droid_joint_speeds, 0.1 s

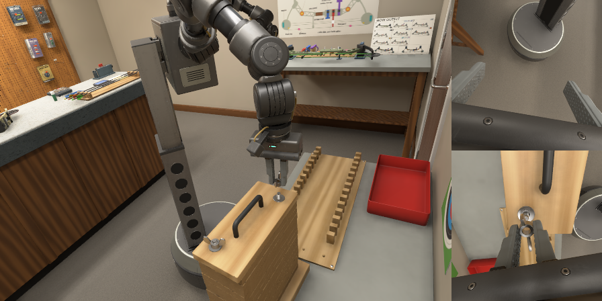R joints 23 125 -83 94 -34 28 29, 88 -766 363, 0 0 -100, -74 67 0, 19. L joints 112 23 -143 88 -39 53 -167, 501 217 345, -44 -30 -85, -57 82 0, 110. Torso joints 863. Base. Camera -152 -1273 785, 20 84 -50, 94 -31 -14

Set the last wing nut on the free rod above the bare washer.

[0.06, -0.09, -0.10, 0.02, 0.06, -0.12, 0.02, 1.00, 0.00, 0.01, -0.01, 0.00, 0.00, 0.00, -0.01, 0.00, 0.001, 0.000, 0.000, 0.00]
